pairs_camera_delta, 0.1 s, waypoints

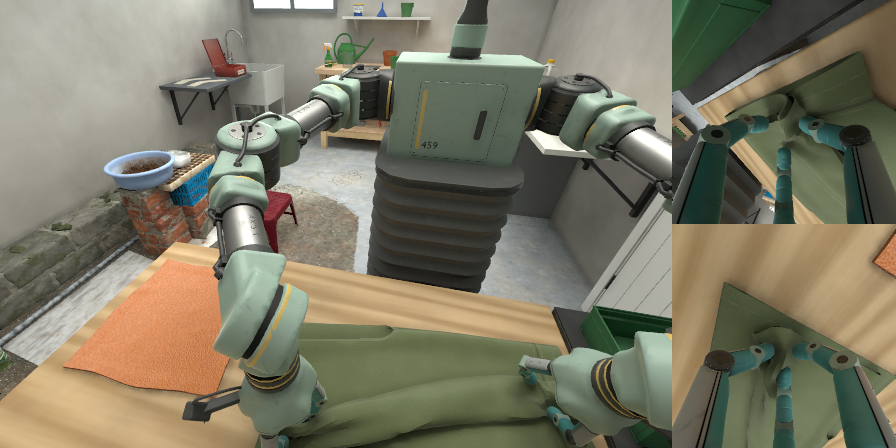R -69 280 430, 0 80 59, 17 -59 79, 25, tips 0 -21 146, 18 10 146, -17 10 146. L 331 257 470, 10 50 86, -15 86 -48, 41, tips 0 28 147, 25 -14 147, -25 -14 146. Base. Camera 1358, 1 -82 -57

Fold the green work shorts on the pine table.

R: position x=+3 y=+2 z=+3 rotation rx=-2.9 ry=+0.0 rz=+0.8 grip=-1 index index_x=+0 index_y=+0 index_z=+0 middle middle_x=+0 middle_y=-1 middle_z=+0 | L: position x=+0 y=-2 z=+7 rotation rx=-5.3 ry=-1.1 rz=+1.0 grip=-1 thumb thumb_x=+0 thumb_y=+0 thumb_z=-1 index index_x=+0 index_y=+0 index_z=+0 middle middle_x=+0 middle_y=+0 middle_z=+0 | base forward=+0 left=+0 turn_left=+0.0
